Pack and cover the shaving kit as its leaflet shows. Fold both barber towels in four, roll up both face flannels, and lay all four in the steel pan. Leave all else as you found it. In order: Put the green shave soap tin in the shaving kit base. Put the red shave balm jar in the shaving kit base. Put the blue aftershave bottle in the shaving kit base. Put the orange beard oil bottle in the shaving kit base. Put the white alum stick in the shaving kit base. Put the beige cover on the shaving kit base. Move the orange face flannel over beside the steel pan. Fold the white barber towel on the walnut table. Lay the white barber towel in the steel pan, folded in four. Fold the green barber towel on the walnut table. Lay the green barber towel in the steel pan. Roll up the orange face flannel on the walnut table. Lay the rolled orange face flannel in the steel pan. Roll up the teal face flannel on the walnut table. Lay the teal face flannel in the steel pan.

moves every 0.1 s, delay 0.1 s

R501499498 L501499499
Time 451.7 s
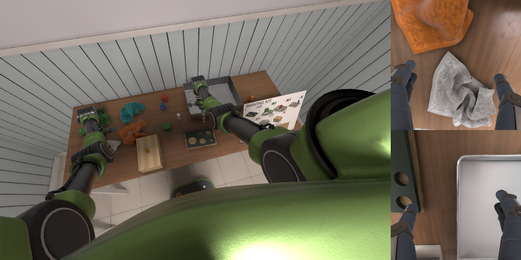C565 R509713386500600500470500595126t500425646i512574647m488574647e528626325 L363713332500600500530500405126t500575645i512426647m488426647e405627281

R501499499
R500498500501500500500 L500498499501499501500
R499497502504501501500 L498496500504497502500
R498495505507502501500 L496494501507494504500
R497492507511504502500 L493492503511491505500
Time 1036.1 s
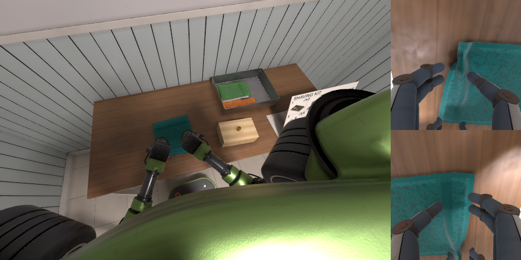C564 R489703321500600500528500404041t500470646i512528647m488529647e563651251 L455702311500600500473500596036t500527645i512474646m488474646e437651211

R500510498500503500500 L497508506500507500500t500495499i500505499m500504499
R500511498500502500500 L498510505500505500500t500501500i500499500m500499500
R500511498 L499511503t500501501i500499501m500500501
R500510499 L499512501t500501501i500499501m500499501
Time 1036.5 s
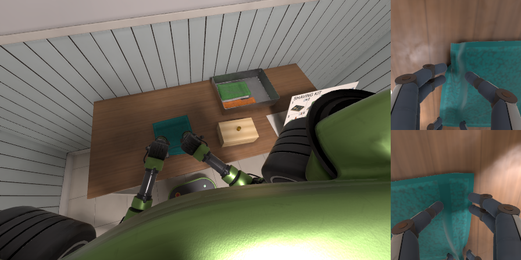C564 R489705321500600500524500403041t500470646i512528647m488529647e563651252 L454705313500600500480500598029t500523645i512477646m488477646e438652212

R500509499 L500511500t500501501
R500508499 L500510500
L500507500
R500504499 L500505500
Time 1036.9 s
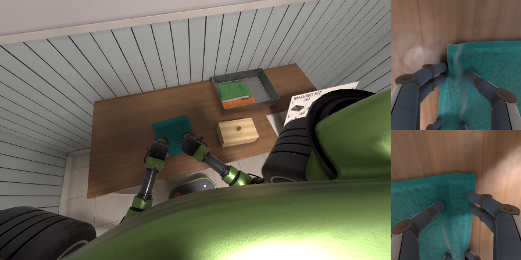C564 R489709320500600500523500403041t500470646i512528647m488529647e563651252 L454708314500600500481500598032t500525646i512476647m488476647e438652212

hold
L500502499
Lm500501500
Lt500501500
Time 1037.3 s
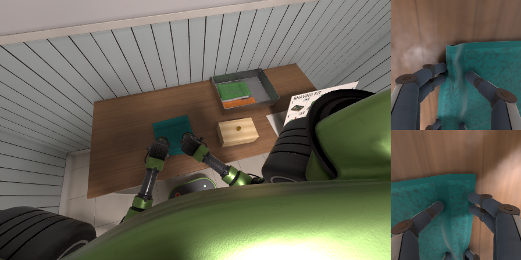C564 R489709321500600500523500403041t500470646i512528646m488528647e562651252 L454709314500600500481500598032t500525645i512476647m488476647e438652213

hold
Ri500501500
Lt500499500i500501500
Rt500508498i500494499m500494499 Lt500494499i500505499m500505499
Rt500516495i500488497m500488497 Lt500489496i500509497m500509497
Rt500522492i500483495m500483495 Lt500485495i500512496m500512497
Rt500518494i500485496m500485496
Rt500508498i500492499m500492499 Lt500494499i500505499
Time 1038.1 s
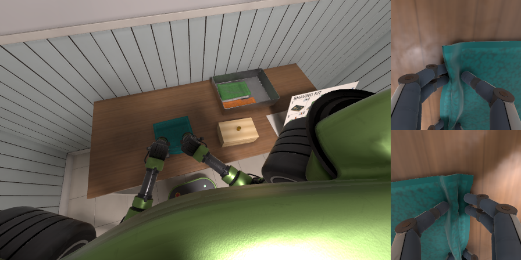C564 R489709320500600500523500403018t500484641i512519644m488519644e563651252 L454709314500600500481500598015t500516642i512484645m488483644e438652213

Rt500499502i500498501m500498501 Lt500500502i500501501m500501501
Rt500496503i500502502m500500501 Lt500502502i500499501m500499501
Rt500492504i500505503m500504502 Lt500505503i500497502m500497502
Rt500489504i500509503m500508503 Lt500508503i500494502m500495502
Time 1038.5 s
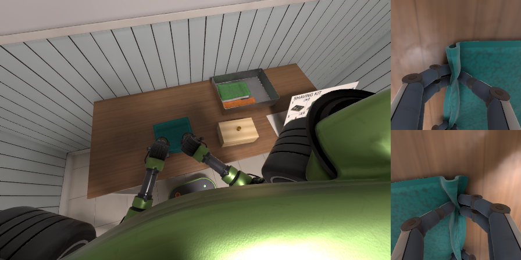C564 R489710320500600500523500403006t500489641i512512643m488513644e563651252 L454709314500600500481500598007t500511642i512488644m488487644e438652213

Rt500488504i500510503m500510503 Lt500509503i500493502m500494502
Rt500490503i500510503m500510503 Lt500509502
Rt500492502i500509502m500509502 Lt500508502
Rt500494501i500508501 Lt500507501
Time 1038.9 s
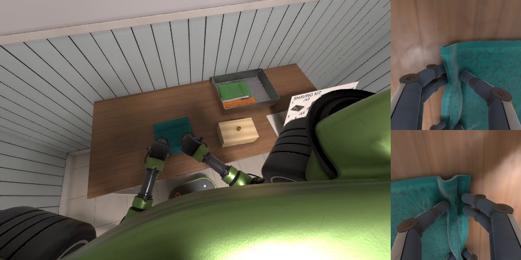C564 R489709321500600500523500403026t500477645i512520646m488520646e563651252 L454709314500600500481500598020t500518645i512481646m488481647e438652213

Ri500507501m500506501 Lt500506501
Rt500504499i500498500m500498500 Lt500499500i500501500m500502500
Rt500513496i500490498m500491498 Lt500491498i500506498m500507498
Rt500521493i500484496m500485496 Lt500498500i500502500m500502500
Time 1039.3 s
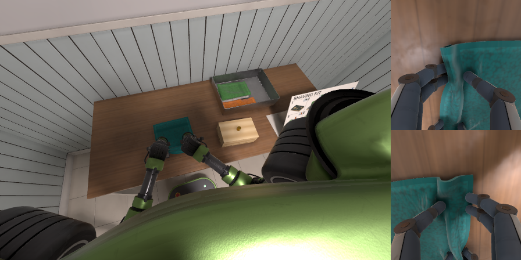C564 R489709321500600500523500403030t500476645i512523646m488523646e563651252 L454709314500600500481500598023t500521645i512481646m488481647e438652213

Rt500520492i500483495m500484495 Lt500491497i500508498m500508497
Rt500511496i500490497m500490497 Lt500487495i500512497m500512496
Rt500501501i500497500m500496500 Lt500491497i500508498m500508498
Rt500498502i500499501m500499501 Lt500497499
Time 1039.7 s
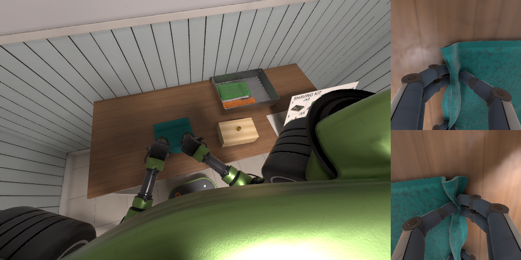C564 R489710320500600500523500403000t500493640i512510643m488510643e563651252 L454709314500600500481500598007t500512642i512488645m488489644e438652212

Rt500496503i500502502m500501502 Lt500501502i500500501m500501501
Rt500492504i500506502m500506502 Lt500502502i500499501m500500501
Rt500489504i500509502m500508502 Lt500503502i500498501m500499501
Rt500490503i500509502m500509502 Li500499501
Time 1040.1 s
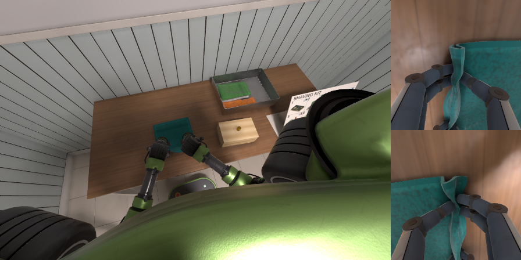C564 R489709321500600500523500403005t500489643i512511644m488511645e563651252 L454709314500600500481500598004t500511643i512490645m488490645e438652213

Rt500492502i500508502m500508502
Rt500496502i500505502m500505502
Rt500503499i500500501m500499500 Lt500503501i500499500m500499500
Rt500511496i500493498m500492498 L500501500t500504502i500497501m500497501
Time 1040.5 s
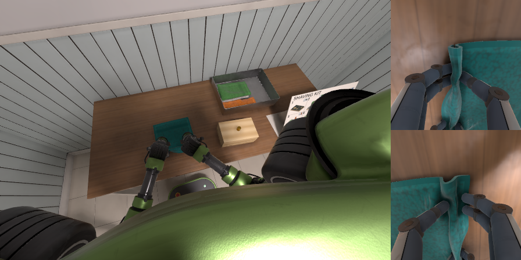C564 R489709321500600500523500403021t500480646i512518646m488518646e563651252 L454709314500600500481500598006t500512643i512489646m488490646e438652213

Rt500518492i500487495m500487495 Lt500504502i500496501m500496501
Rt500517492i500486495m500486495 Li500499501m500499501
Rt500513494i500489496m500489496 Lm500499500
Rt500508497i500493498m500492498 Lt500503502
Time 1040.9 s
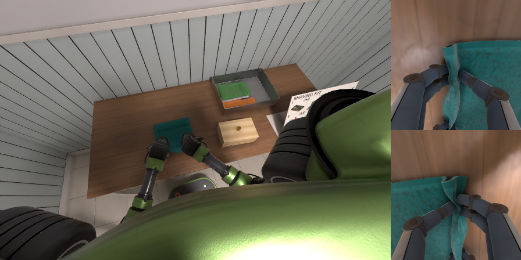C564 R489710320500600500523500403000t500492641i512509643m488509643e563651252 L454709314500600500481500598010t500513644i512486647m488487647e438652213

Rt500510496i500492497m500491497 Lt500499500i500503499m500503499
Rt500511496i500491497 Lt500492497i500509496m500509497
Rt500511495m500490496 Lt500485493i500514494m500514495
Lt500487494
Rt500509496i500492497m500491497 Lt500491496i500507497m500508497
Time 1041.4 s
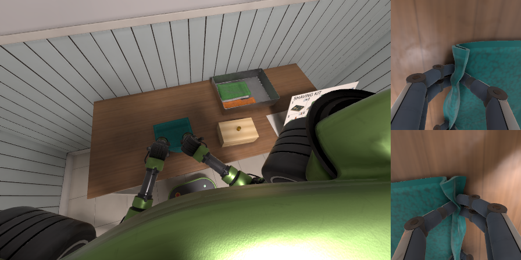C564 R489709320500600500523500403000t500493642i512509644m488509644e563651252 L454709314500600500481500598000t500509643i512492645m488492645e438652213

Rt500511495i500491497m500490496 Lt500487494i500510496m500511496
Rt500512495i500490497 Lt500486493i500511495m500511495
R501501500i500490496m500489496 Li500512495m500512495
Lt500485493
Rt500513494i500489496
hold
Rm500488495
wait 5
R500499499 L501499499
R500496500 L501495499
R500488500500501500500i500489495 L500488499
R500479501500502500500 L500479499500499500500
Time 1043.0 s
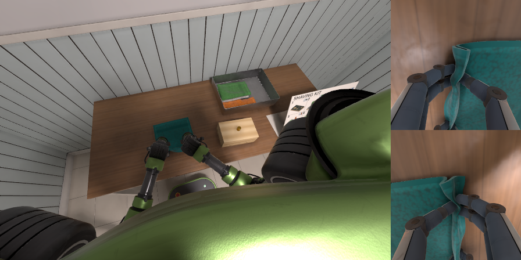C564 R489709320500600500523500403000t500493642i512509645m488508645e563651252 L454709314500600500481500598000t500508643i512493645m488492645e438652212

R499469502 L500469500i500512495
R499462504 L500462501500498500500
R499458506 L500458502500497500500
R499457508500499500500 L499456504500497500500m500512495
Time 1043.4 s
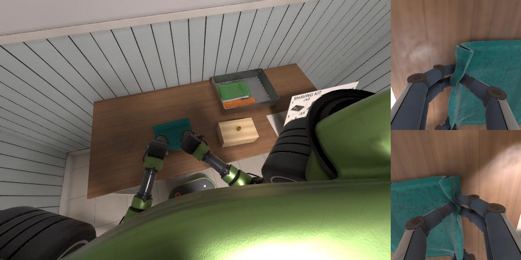C564 R489700321500600500522500402000t500493642i512508645m488508645e561652253 L454700314500600500480500598000t500508643i512493645m488492645e438652213

R499456509 L499456505500497500500
R498456509500498500500 L499455506500497500500
R498455509500497499500 L499455506500497500500
R498455508500497499500 L499455505t500485492
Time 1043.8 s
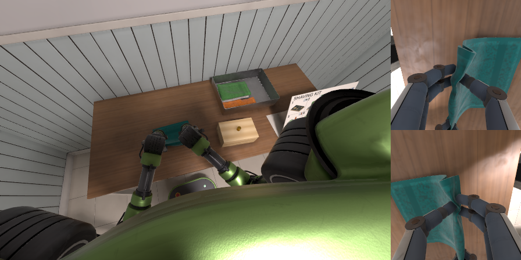C564 R489686324499600500523500403000t500493642i512508645m488508645e557652255 L453686316500600500477500597000t500508643i512493645m488493645e439653218

R499455507500497500500 L499455504500497500500
R499455506500497500500m500488495 L500455502
R499455505 L500455502500497500500
R499455505500498500500t500514493 L500455502
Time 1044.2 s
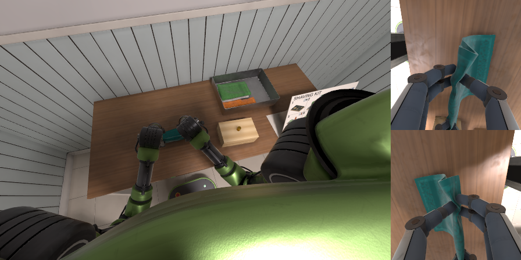C564 R488672327500600500526500404000t500493642i512508645m488508645e551653260 L453672317500600500474500597000t500508643i512493645m488493645e441653225

R500455504500498500500 L500455502499498500500
R500456504500498500500 L501456501499498500500
R500460504500498499500 L501460501500498500500
R500465503500498499500 L501465500500498500500
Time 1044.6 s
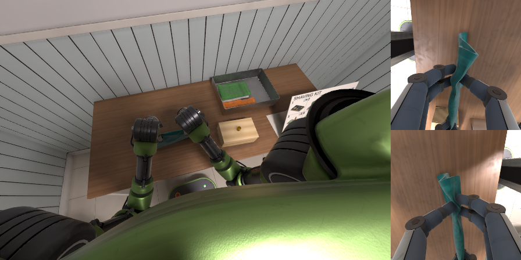C564 R488658329499600500528500404000t500493642i512508645m488508645e544653266 L453658318500600500472500596000t500508643i512493645m488493645e443653234

R500474502 L500474500
R500483500500499500500 L500483500
R500490500 L500491499
hold
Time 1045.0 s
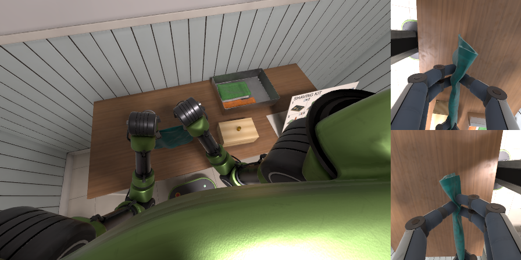C564 R488651329500600500530500404000t500493642i512508645m488508645e540653269 L453650318500600500470500596000t500508643i512493645m488493645e444653239

hold
R500499499
hold
hold
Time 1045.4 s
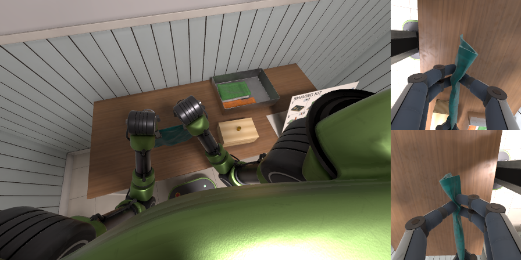C564 R488650330500600500530500405000t500493642i512508645m488508645e539653270 L453650318500600500470500595000t500508643i512493645m488493645e444653240

hold
hold
hold
hold
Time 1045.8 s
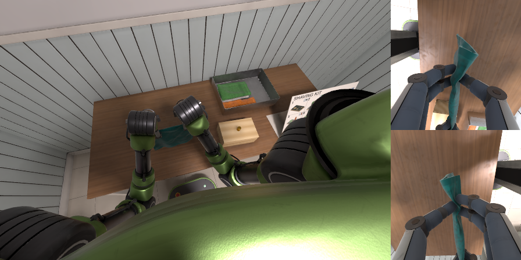C564 R488650330500600500530500405000t500493642i512508645m488508645e539653270 L453650318500600500470500595000t500508643i512493645m488493645e444653240

hold
hold
hold
R501501497 L501500498
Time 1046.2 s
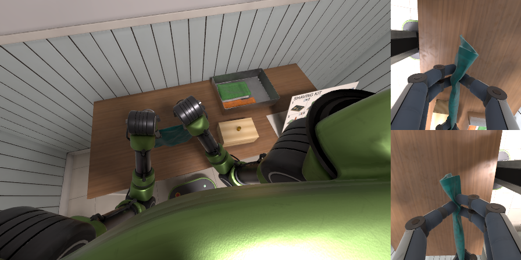C564 R488650330500600500530500405000t500493642i512508645m488508645e539653270 L453650318500600500470500595000t500508643i512493645m488493645e444653240

R502502495 L502502496
R503506491499500500500 L503505491499500500500
R504510487498500499500 L504510486498500500500
R505514486 L504514485
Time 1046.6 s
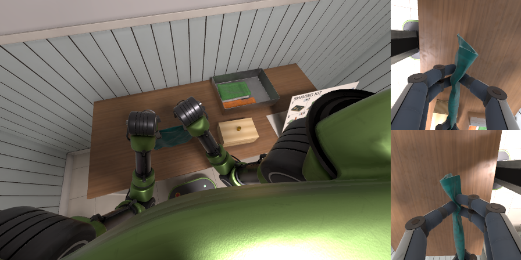C564 R488651328500600500530500405000t500493642i512508645m488508645e541653268 L454651317500600500470501595000t500508643i512493645m488493645e444653238

R504517489498500499500 L503517489498500499500
R501519499499500500500 L500519499
R497520510 L497520510500499500500
R493520520501500501500i500488495 L494520520
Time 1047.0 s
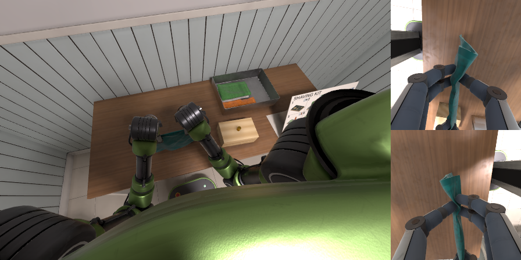C564 R489656326501600498530498405000t500493642i512508645m488508645e544653266 L454656315501600498470503595000t500508643i512493645m488493645e443653234

R491520526502500501500 L491520526502500501500
R491520529 L491520529
R491521529503500501500 L491521529503500501500
R491522528 L491523528
